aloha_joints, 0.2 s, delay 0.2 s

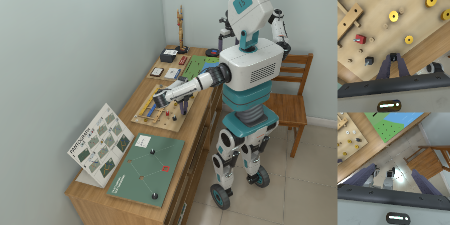R joints 109 37 -89 105 -72 98 -111, 417 -143 331, 0 0 -100, 0 -100 0, 128. L joints 42 69 -72 125 -119 78 66, 318 293 37, 0 0 -100, 16 -99 0, 21. Torso joints 396. Base. Camera -998 996 1344, 69 -31 -66, -47 -88 -8
[0.738, 1.205, -1.251, 2.179, -2.079, 1.357, 1.144, 0.17, 1.897, 0.654, -1.553, 1.840, -1.261, 1.707, -1.931, 1.00, 0.396, 0.000, 0.000, 0.000]

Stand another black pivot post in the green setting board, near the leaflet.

[0.749, 1.216, -1.240, 2.197, -2.061, 1.373, 1.145, 0.12, 1.897, 0.654, -1.553, 1.841, -1.261, 1.707, -1.931, 1.00, 0.396, 0.000, 0.000, 0.000]
